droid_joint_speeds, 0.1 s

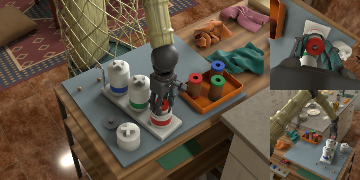R joints 112 19 -18 74 16 -38 -27, 799 -587 930, -1 0 -100, -16 -99 0, 50. Torso joints 817. Camera 1242 -1319 1940, -41 53 -74, 81 59 -2

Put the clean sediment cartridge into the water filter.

[0.01, 0.00, 0.00, 0.02, 0.00, 0.01, 0.00, 0.41, 0.000]
